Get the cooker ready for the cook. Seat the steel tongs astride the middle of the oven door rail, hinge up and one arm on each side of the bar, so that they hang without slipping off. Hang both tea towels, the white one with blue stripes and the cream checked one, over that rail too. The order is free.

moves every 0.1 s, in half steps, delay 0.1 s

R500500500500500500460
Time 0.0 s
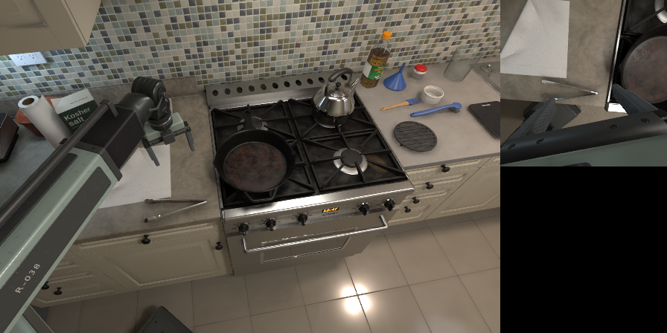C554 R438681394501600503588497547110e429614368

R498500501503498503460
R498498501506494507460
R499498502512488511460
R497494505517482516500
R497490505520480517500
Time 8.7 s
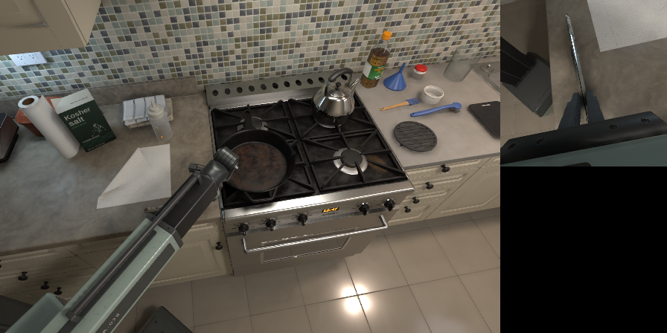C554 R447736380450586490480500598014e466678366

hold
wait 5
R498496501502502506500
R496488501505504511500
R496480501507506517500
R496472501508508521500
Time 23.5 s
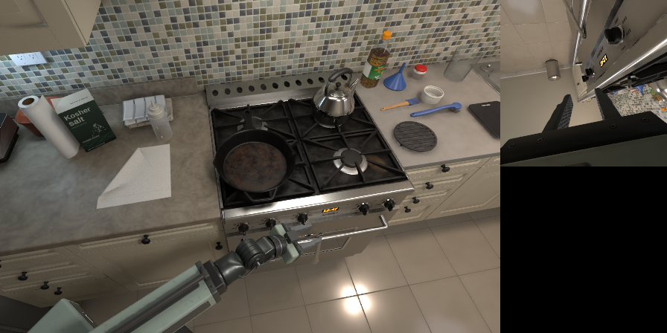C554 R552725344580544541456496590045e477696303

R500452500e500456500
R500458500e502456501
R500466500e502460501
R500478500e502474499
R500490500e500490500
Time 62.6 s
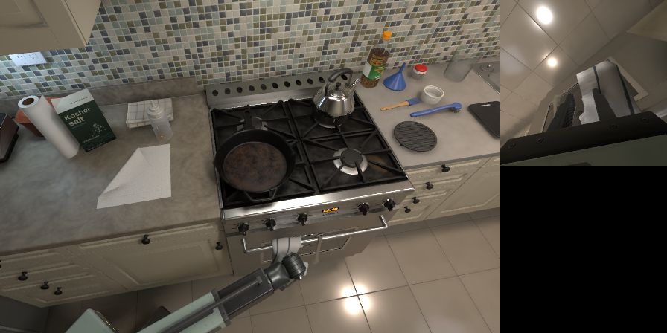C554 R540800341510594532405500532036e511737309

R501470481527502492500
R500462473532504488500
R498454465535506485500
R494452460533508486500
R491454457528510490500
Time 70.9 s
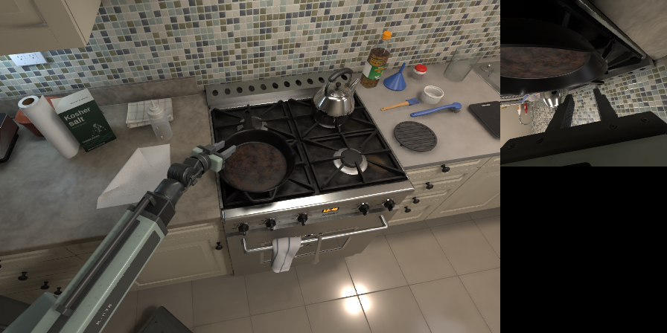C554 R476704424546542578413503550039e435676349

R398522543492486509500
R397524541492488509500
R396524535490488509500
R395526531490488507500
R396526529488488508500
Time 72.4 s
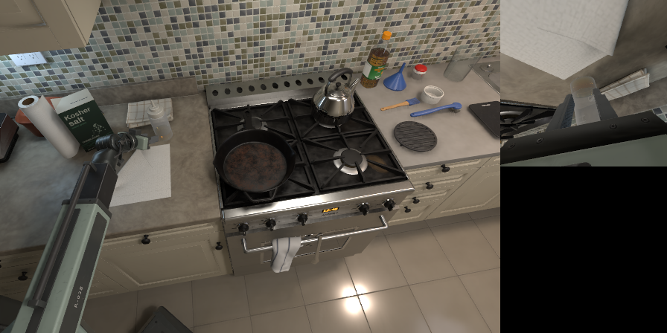C554 R393720451517566573403496526039e383676377

R424492575505502503500
R447482589509506503500
R473474598515508502500
R491466605517510501500
R504464605519510501500
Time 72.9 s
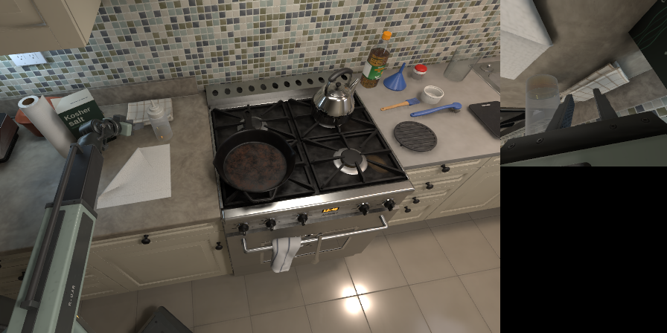C554 R376717472519562576405493529039e367676396

R514464604519512501500
R522466602518514499500
R533470599516518497500
R545474587511522495500
R558482562506526492500
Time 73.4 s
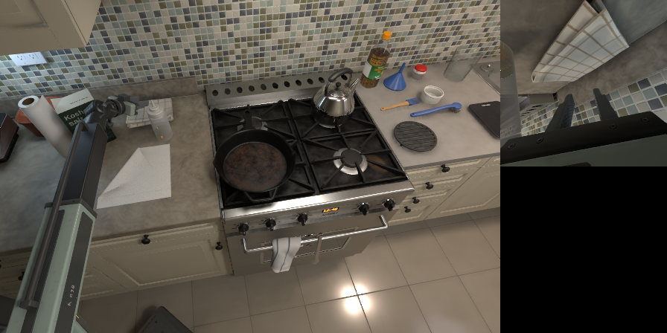C554 R380709499529550581409488539039e364676420

R565490535501528489500
R567492514498528488500
R561494503497528490500
R553492497497526490500
R546490495499522490500
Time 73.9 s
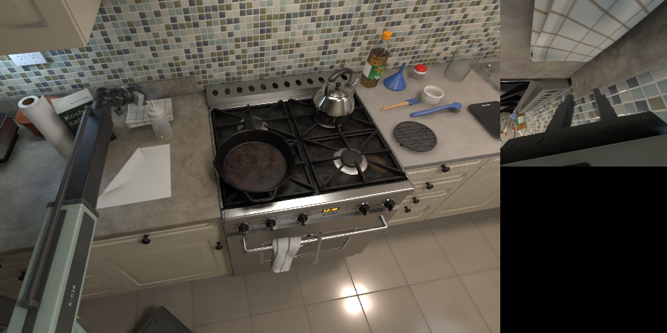C554 R396707509552547572420495560039e364676436

R536490495500518492500
R526494496501514496500
R512496498
R504498499
hold
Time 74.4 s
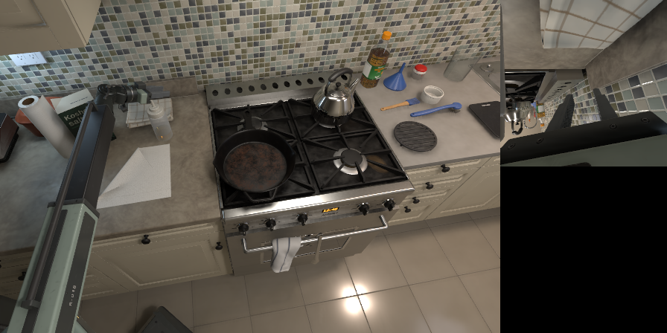C554 R405705508564544563430499571039e364676441

hold
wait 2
R500504500
R500516500e498518501
R500534500e499532502
R500548500e501544502
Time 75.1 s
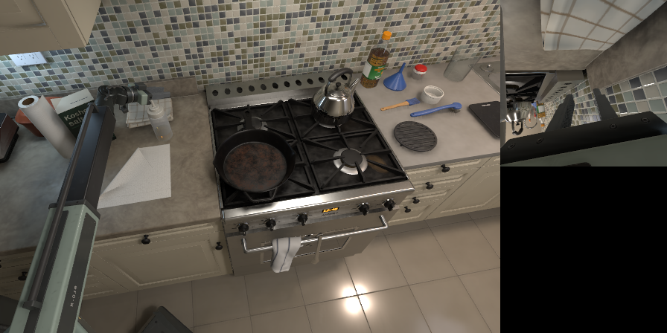C554 R405707508564544563430500571039e364677441

R500556500e501546504
R500556500e501546504
R500552500e501546502
R500542500e498544499
R500524500e498532499
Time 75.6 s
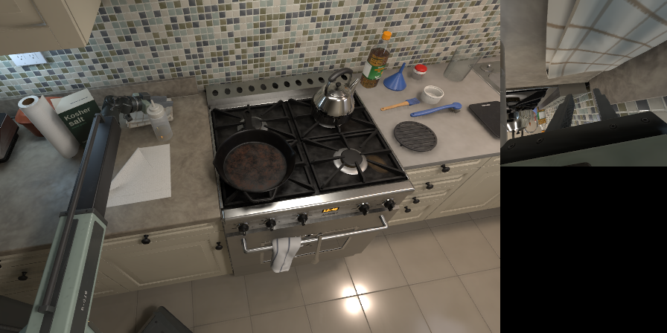C554 R405721508564545563430500571039e364689441

hold
hold
hold
R500500500
hold
R497508497496500501500
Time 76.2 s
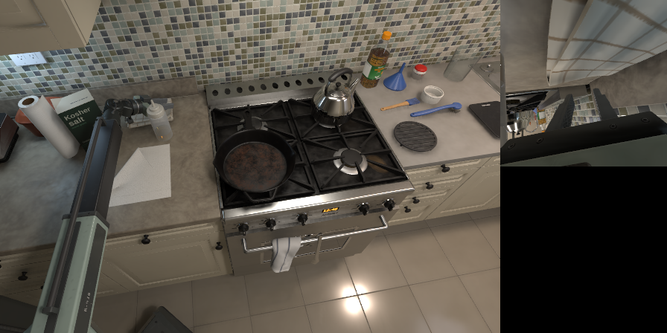C554 R405723508564544563430500571039e364693441

R493520492493500506500
R488532487490500509500
R485538484487500512500
R483536484485500513500
R485528486487500512500
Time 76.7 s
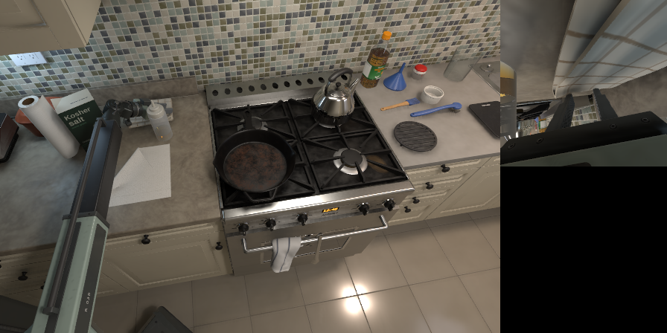C554 R402729505561553559430500571039e364694440

R489518493
R495510497497500503497
hold
hold
R500502500499500502494
hold
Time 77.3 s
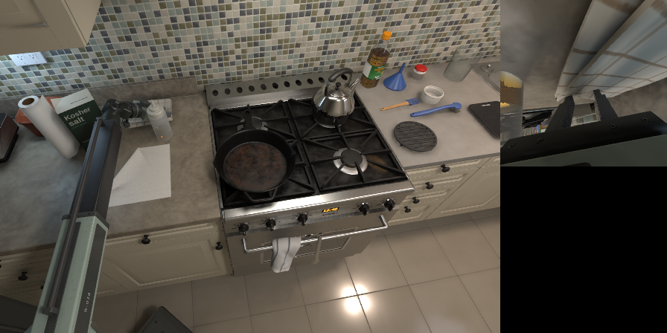C554 R400732503558558557430501571039e364694441

R500500500500500500494
hold
R500502500500500500494
hold
R502500499500500500494
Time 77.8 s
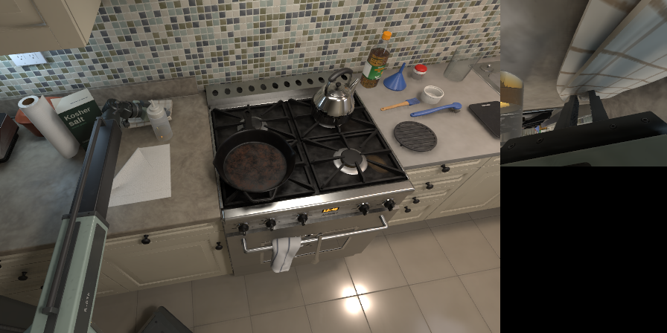C554 R400733503558559557430500571022e364693441

hold
R502500499500500500494
R501502502
R501502502500502500496
hold
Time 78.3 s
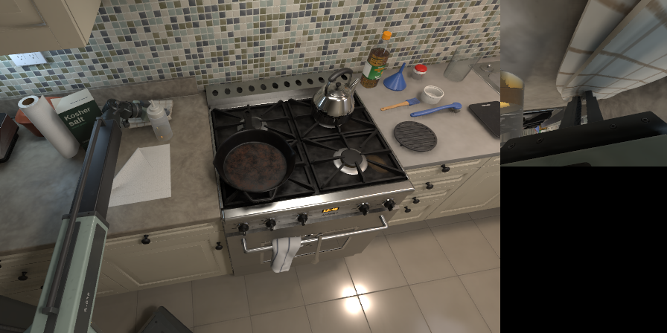C554 R400733503558559557430500571012e364693441

R502500499500500500497
hold
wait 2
R502498501
R502492501e501492502
R500480500e501478502
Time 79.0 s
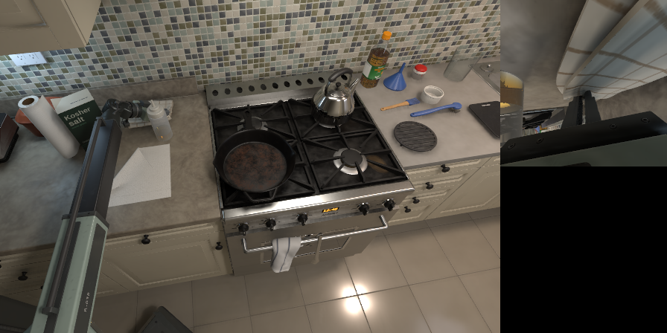C554 R400732503558558557430500571008e364693441

R500466500e500466500
R500456500e498460501
R502446499e498456499
R502438499e496454495
R500442500e497454497
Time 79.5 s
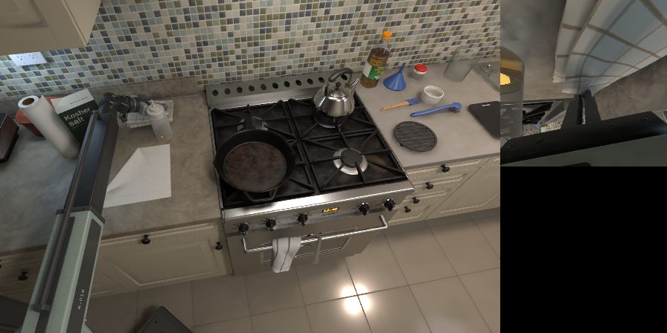C554 R400724503558558557430500571007e364684441

R500448500e498456499
R500450500e498456501
R500446500e498456499
R500448500e498456499
R500450500e500456500
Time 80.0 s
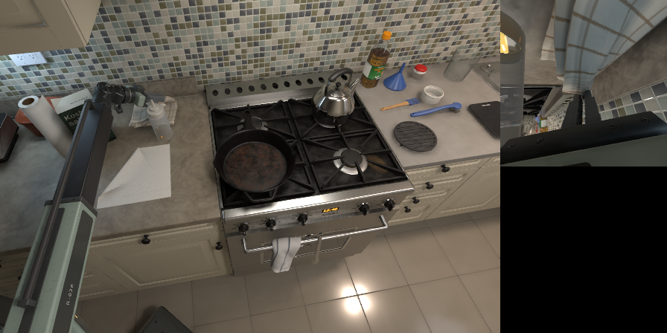C554 R400710503559557557430500571007e363672440

R500448500e498456499
R500448500e498456499
R500448500e498454499
R500450500e500456500
R500448500e499454498
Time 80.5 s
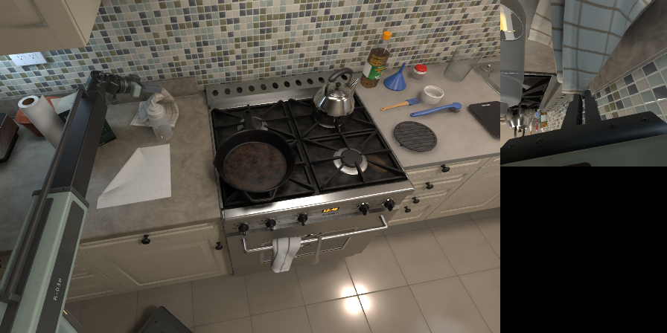C554 R400698503559557557430500571007e363659440

R500448500e499456498
R500448500e499456498
R500454500e500454500
R499464498e503458503
R500476500498500501500e502472501
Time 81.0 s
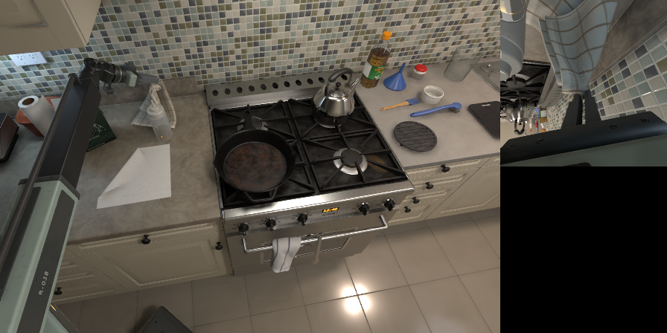C554 R400686504558558557430500571007e363647441

hold
R500500500
hold
hold
hold
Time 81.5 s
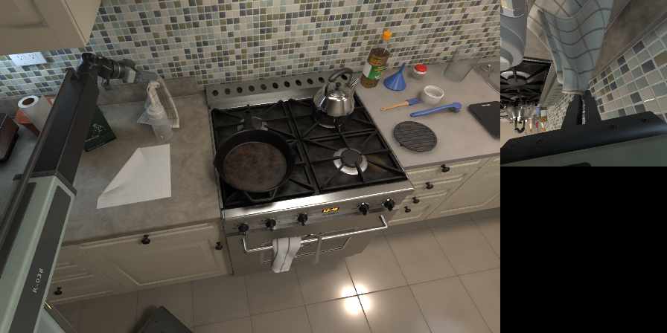C554 R400683503558558557430500571007e364644441

hold
hold
hold
hold
hold
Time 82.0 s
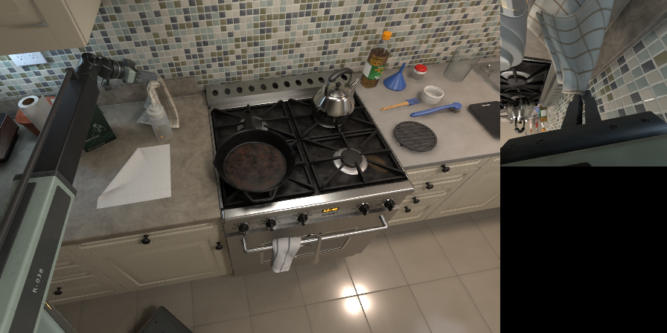C554 R400683503558558557430500571007e364644441

hold
hold
hold
hold
hold
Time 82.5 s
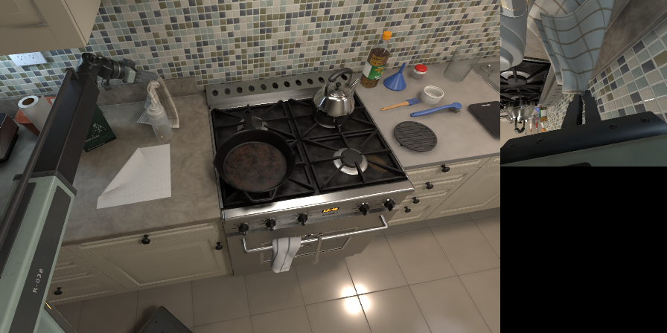C554 R400683503558558557430500571007e364644441

hold
hold
hold
hold
hold
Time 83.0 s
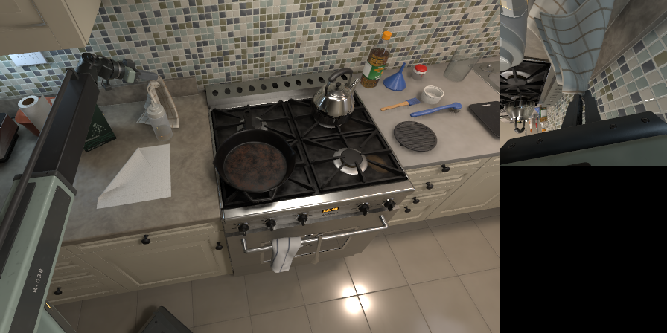C554 R400683503558558557430500571007e364644441

hold
hold
R498500499
R483500491
R465500479
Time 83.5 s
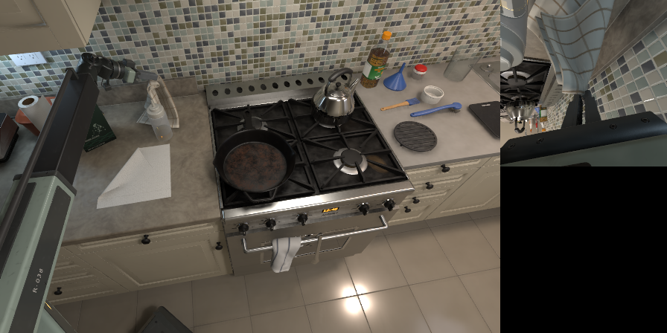C554 R400683503558558557430500571007e363644441

R442498465
R426498455
R418498441
R421496432502500499500
R432490418503500497500
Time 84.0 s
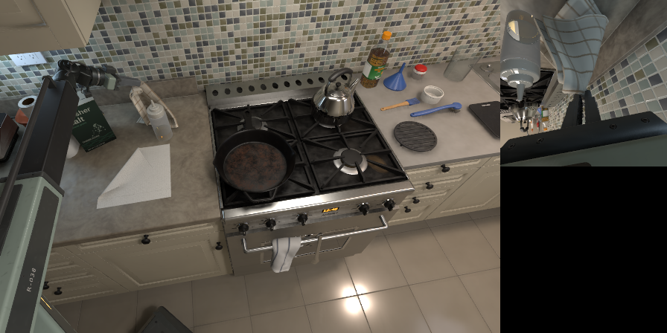C554 R382682492558558557430500571007e350644431

R446486410505500494500
R467480403506502492500
R483472401510502491500
R500462402513500488500
R515454404514500483500
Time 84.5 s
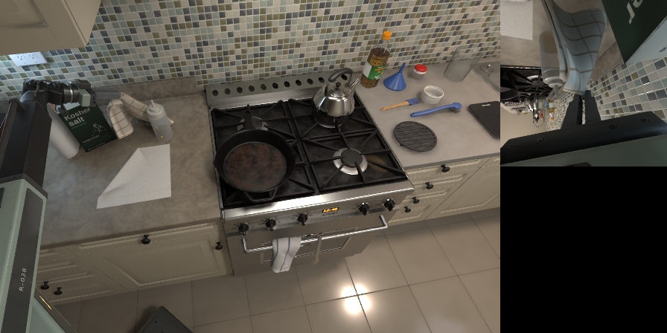C554 R372677467562550561430500572007e337644406

R525446407518500482500
R532442411518502482500
R537444414518502482500
R541448419516500483500
R542456429514500485500
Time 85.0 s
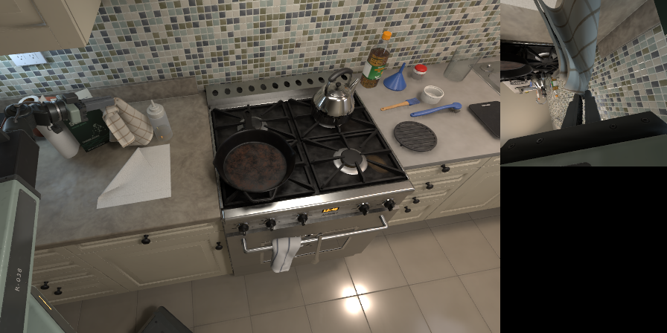C554 R379663443568530567430500571007e341643377

R539464442513502488500
R531474457509502489500
R521482471
R511488486503500497500
hold
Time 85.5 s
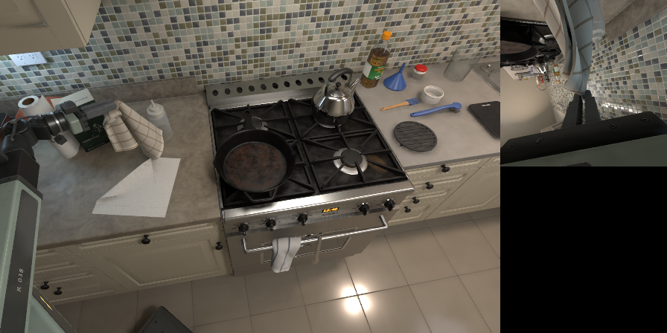C554 R387656430570519569430500572007e348644361

hold
hold
hold
hold
hold
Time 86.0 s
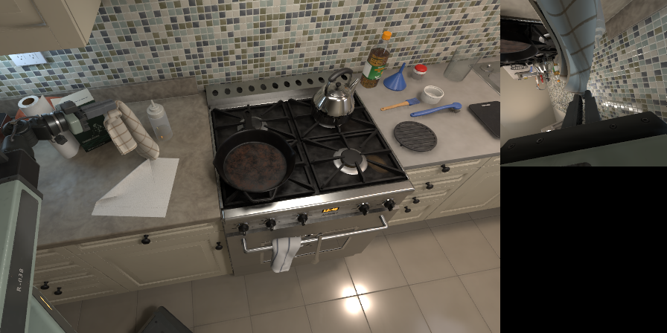C554 R387656430570518569430500572007e348644361

hold
hold
R500498500
R500490500e500492500
R500478500e500478500
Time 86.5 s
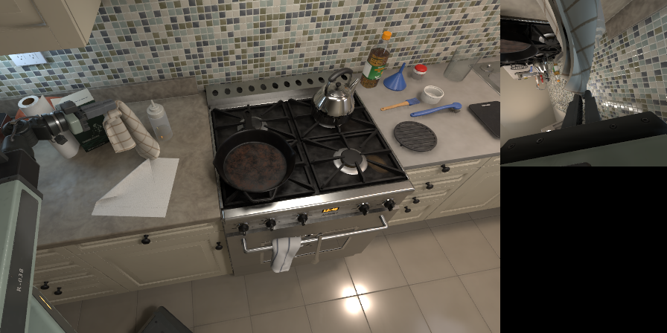C554 R387656430570518569430500572007e348644361

R502464499e500466500
R502454499e500458500
R500444500e499456498
R500440500e498454499
R500444500e498456499
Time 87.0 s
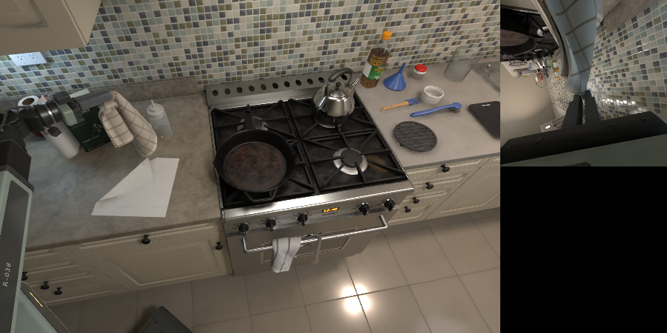C554 R387645430570517569430500572007e348635361

R500450500e500456500
R500450500e500454500
R499450498e500456500
R500450500e500456500
R500448500e498454501
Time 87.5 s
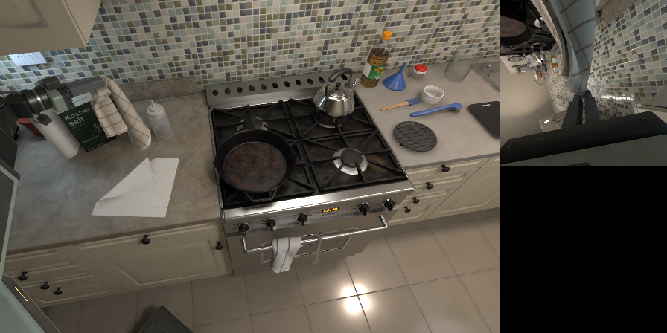C554 R387632430570517569430500572007e348622361

R500448500e500454500
R500456500e500456500
R500468500e501462502
R500486500498500501500
hold
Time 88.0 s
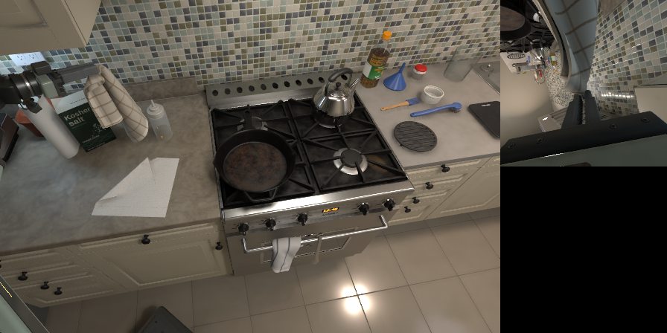C554 R387622430570518569430500572007e348610361

hold
hold
hold
hold
hold
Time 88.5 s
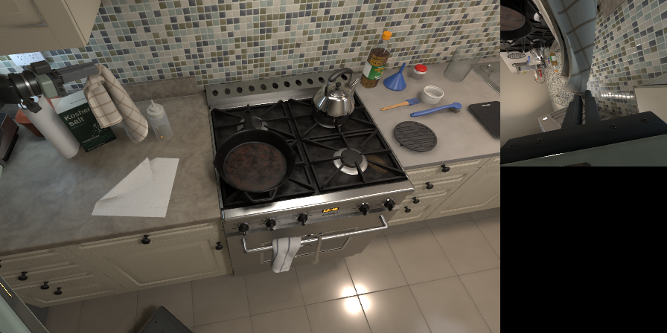C554 R387622430570518569430500572007e348610361

hold
hold
hold
hold
hold
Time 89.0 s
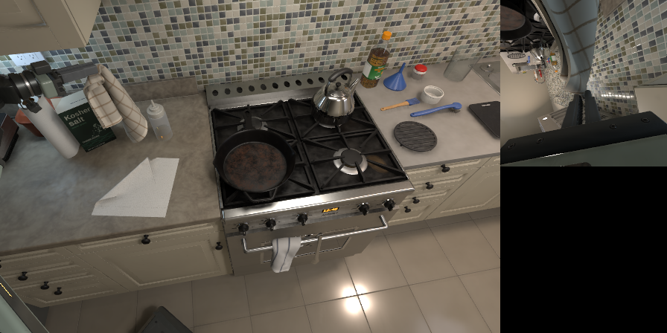C554 R387622430570518569430500572007e348610361

hold
hold
hold
hold
hold
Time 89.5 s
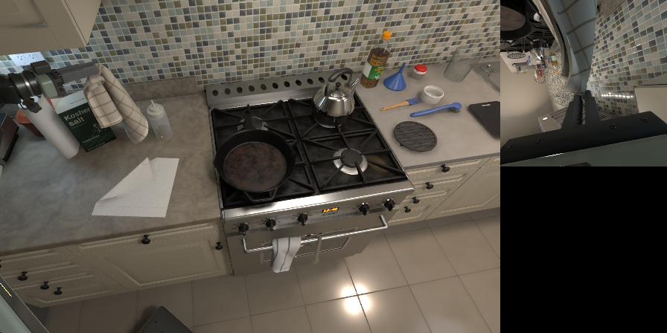C554 R387622430570518569430500572007e348610361

hold
hold
hold
hold
hold
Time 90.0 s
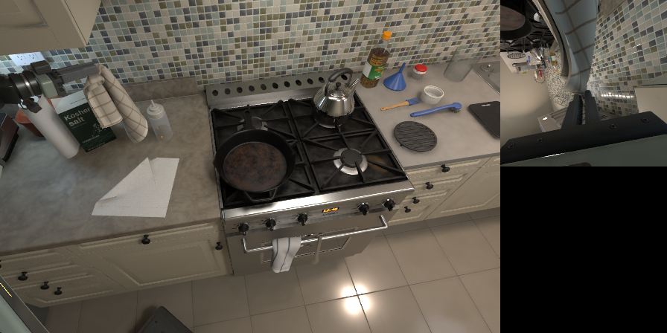C554 R387622430570518569430500572007e348610361

hold
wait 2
R517510501497498503500
R537524504492494507500
R561540507486490510500
R575548507484486515500
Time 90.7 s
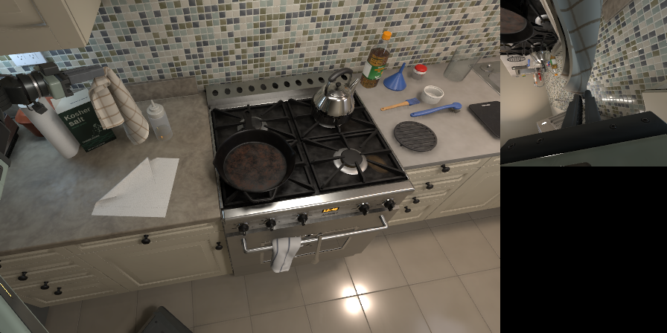C554 R392625431568523570428500570007e352610361

R584550502485482519500
R587546497489480520500
R584538494493480519500
R580530495496478520500
R577516498501478518500
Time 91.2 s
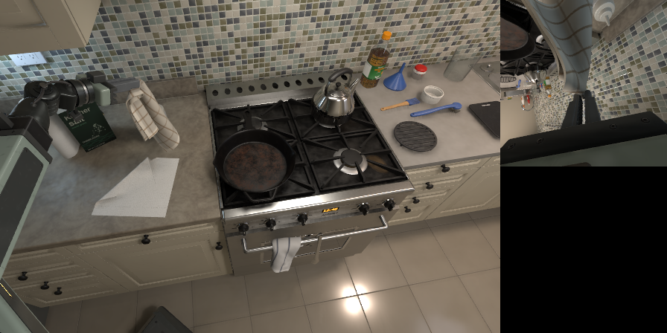C554 R415637431550540576418494557007e379610356

R580502501507478517500
R583484505514480512500
R585468504519482509500
R592460500522488504500
R600456493521496502500
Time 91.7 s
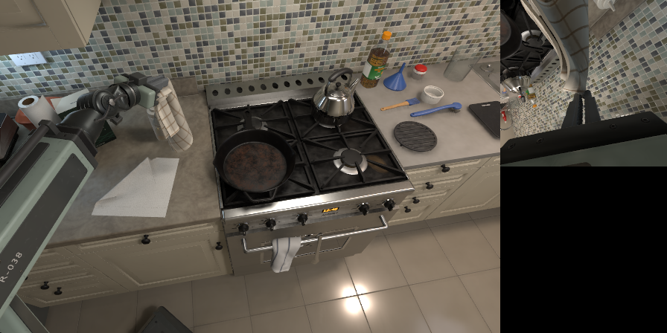C554 R437634431531536588411479540007e408610349

R604458484518502499500
R604462477516506497500
R605468469514510498500
R604474465512510497500
R605478459508512498500
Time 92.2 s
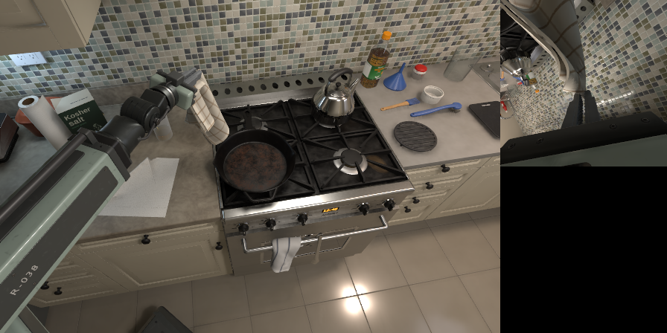C554 R464625426534523591412474540007e429610343

R605484454506512498500
R602488451503512497500
R602492451501512498500
R603496453501512498500
R605498454499512496500
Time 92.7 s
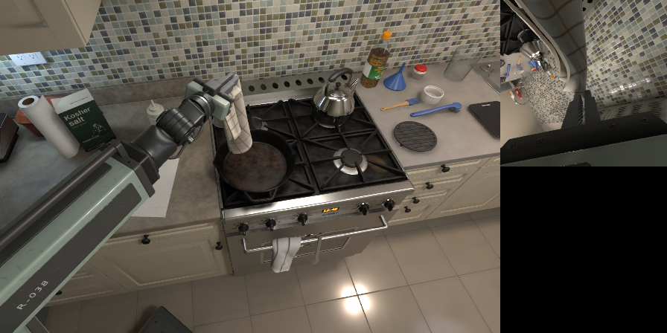C554 R491622413544518588416475547007e446610335

R606500456497512497500
R604502457497510497500
R606502456497510497500
R606504456494510495500
R603506455494510495500
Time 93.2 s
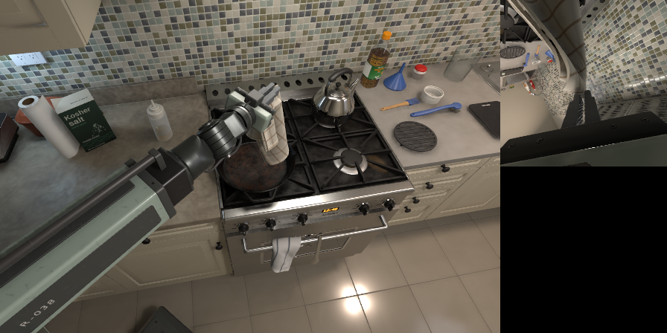C554 R519622402552519583419479555007e465610328

R603506453494508495500
R603506453494508495500
R602506451494508495500
R600506449493508496500
R599506448493506496500
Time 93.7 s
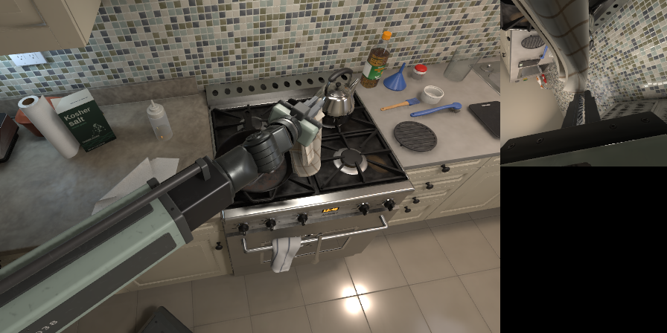C554 R547624389558521579422485561007e486610322

R599506446493506498500
R596506444493506498500
R595506440493506496500
R592504437493506496500
R591504433494504495500
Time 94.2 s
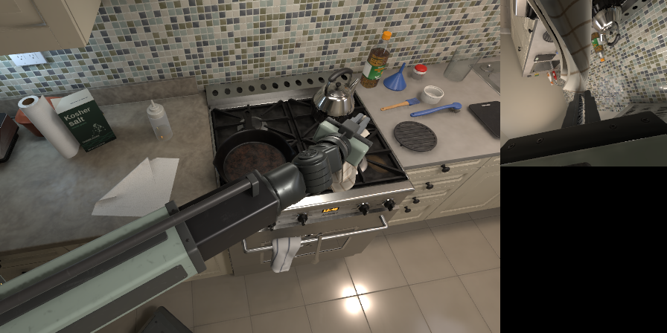C554 R572626374562524575424492565007e507610313

R588504432494504495500
R588504430494504495500
R581502430494504495500
R570502435495504497500
R558500443497504497500
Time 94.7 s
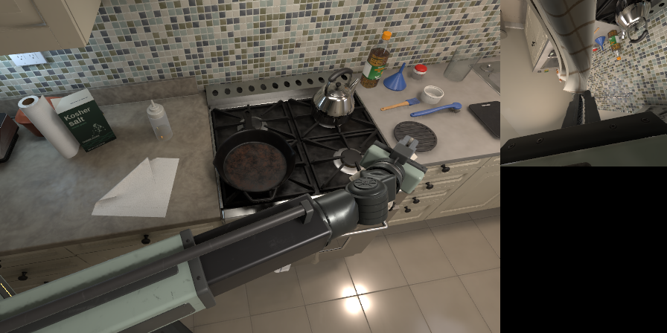C554 R595627355565525572426498567007e527610300

R542500458497504497500
R529500471
R514500485
hold
hold
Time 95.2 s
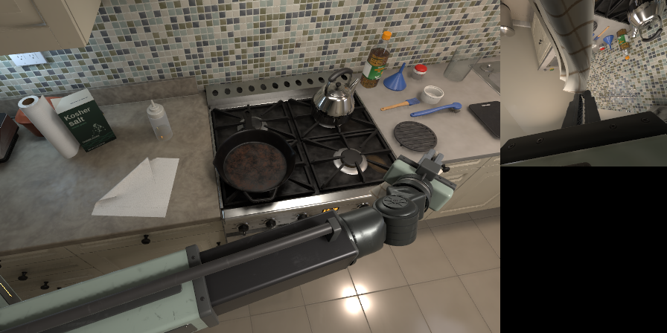C554 R603627347566526570427500568007e535610293

hold
hold
hold
hold
hold
